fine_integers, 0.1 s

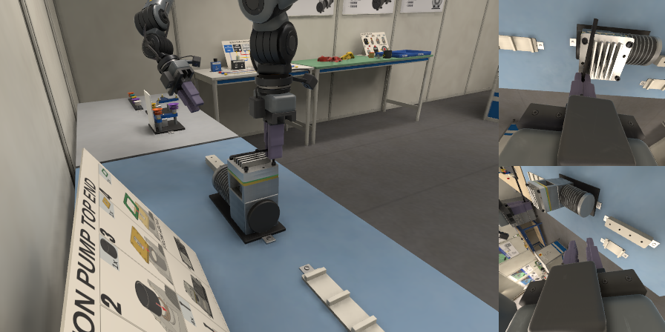R 299 -293 227, 0 71 -70, 0 -70 -71, 20. L 374 42 191, 0 0 -100, -47 -88 0, 4. Base. Camera 854 408 434, -67 -61 -42, -66 75 -3
29880,-29258,22723,-23530,48,7,1964,37441,4190,19136,-30460,7676,23,442,0,0,0

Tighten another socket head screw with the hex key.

29906,-29252,22741,-23530,48,6,1965,37440,4190,19036,-29490,10817,22,0,7,-2,-3
